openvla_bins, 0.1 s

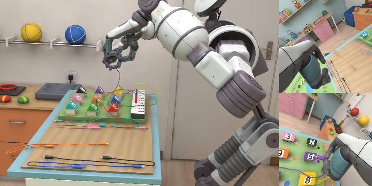R -161 -142 2154, -5 96 27, -92 -15 36, 0, tips 24 45 133, 28 66 134, 9 56 79. L -75 -116 1378, -5 96 28, 99 7 -9, 8, tips 24 -39 133, 26 -79 135, 9 -54 93. Base. Camera 688, 5 -96 -28

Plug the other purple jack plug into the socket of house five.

126 122 112 139 127 123 0 128 128 128 128 128 128 128 128 128 128 128 128 128 128 128 16 128 128 128 128 128 128 128 128 128 128 128 128
